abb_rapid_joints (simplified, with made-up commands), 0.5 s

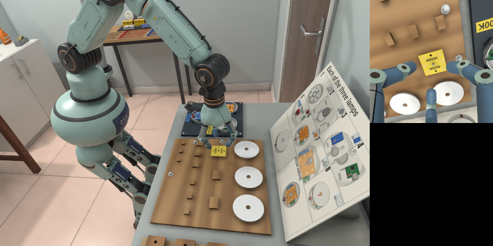R joints 21 39 88 4 46 -69, 503 -198 71, -1 1 -100, 71 71 0, 53, tips 0 -34 147, 30 17 147, -30 17 147. Torso joints 264. Base. Camera 596 -784 617, -25 75 -61, 97 20 -14
MoveAbsJ [20.8,38.5,88.3,4.5,45.9,-68.8], v10, fine, tool0;
g_MoveTo 52.8;
Set_thumb [0.0,-34.2,146.7];
Set_index [29.7,17.4,146.7];
Set_middle [-30.0,17.2,146.9];
Set_torso [264.1];
Set_base [0.0,0.0,0.0];

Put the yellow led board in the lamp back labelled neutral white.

MoveAbsJ [20.8,40.5,88.2,4.4,43.8,-68.8], v40, fine, tool0;
g_MoveTo 52.6;
Set_thumb [0.0,-34.5,146.7];
Set_index [30.1,17.3,146.5];
Set_middle [-29.9,17.8,147.0];
Set_base [0.1,-0.2,0.0];
